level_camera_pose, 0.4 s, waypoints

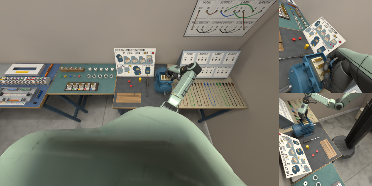R 276 720 559, -2 100 5, -54 -5 84, 0, tips 17 45 129, 30 66 131, 8 53 86, -14 49 77. Base. Camera 914, 0 88 48, 100 0 0
R569680390498600505446495584000t500500500i500500500m500500500r500500500 B500500500

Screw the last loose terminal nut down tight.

Rt507503498i496497498m500500499
